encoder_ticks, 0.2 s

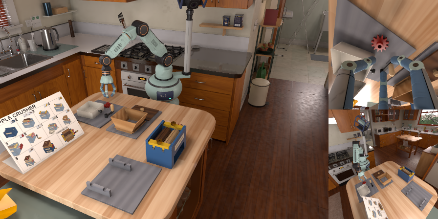R joints 55 31 93 19 47 -126, 359 -442 1020, 21 -2 -98, 50 86 9, 40, tips 0 -28 147, 24 14 147, -24 14 146. Torso joints 307. Base. Camera 2033 -169 1845, -86 7 -50, 9 100 -1
2672,2401,3101,2266,2580,613,40,0,-28,147,24,14,147,-24,14,146,307,0,0,2048

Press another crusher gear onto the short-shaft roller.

2691,2410,3120,2307,2550,586,39,0,-28,147,25,14,147,-24,14,146,307,0,0,2048
